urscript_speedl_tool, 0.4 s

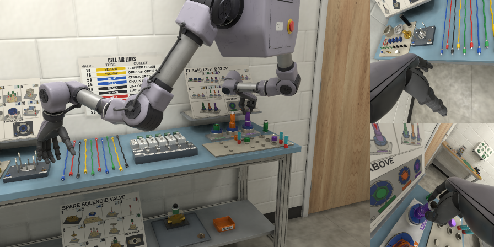R 336 416 1626, 1 100 0, 94 -1 33, 13, tips 14 28 124, 22 66 126, 5 45 62, -12 43 55, -28 40 51. L -431 380 964, 32 93 -19, 78 -37 -51, 96, tips 15 12 123, 26 -105 124, 5 -106 125, -16 -106 122, -40 -102 103. Base. Camera 1402, -1 28 96, 100 3 0

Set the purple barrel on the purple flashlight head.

speedl(in_tool([0.004, 0.009, -0.002, 0.01, 0.02, -1.59]), a=5) # right
rq_move(199) # right
set_thumb([0.000, -0.017, 0.000]) # right
set_index([0.001, 0.018, 0.000]) # right
set_middle([0.000, -0.005, 0.018]) # right
set_ring([0.000, -0.003, 0.013]) # right
set_little([0.002, -0.005, 0.012]) # right
speedl(in_tool([0.000, 0.000, 0.000, 0.00, 0.00, 0.00]), a=5) # left
rq_move(0) # left
set_thumb([0.000, 0.000, 0.000]) # left
set_index([0.000, 0.000, 0.000]) # left
set_middle([0.000, 0.000, 0.000]) # left
set_ring([0.000, 0.000, 0.000]) # left
set_little([0.000, 0.000, 0.000]) # left
set_base([0.000, 0.000, 0.000])
